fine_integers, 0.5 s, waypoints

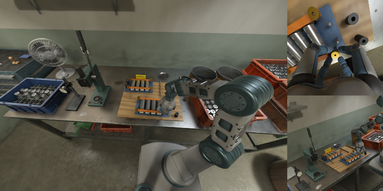R 407 35 901, 0 0 -100, -94 -34 0, 32, tips 0 -25 157, 26 0 157, 0 26 158, -26 0 157. Base. Head 4 50. Camera 16 169 1544, 64 5 -77, 8 -100 0
40718,3456,90062,-25633,18088,-22,3245,0,-2548,15734,2550,0,15731,0,2597,15785,-2588,0,15724,0,0,0,780,8798

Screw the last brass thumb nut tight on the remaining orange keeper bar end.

40737,3422,90073,-19442,24632,-37,1661,0,-1650,15740,1700,0,15736,0,1999,15733,-1859,0,15727,22,0,-2,775,8796
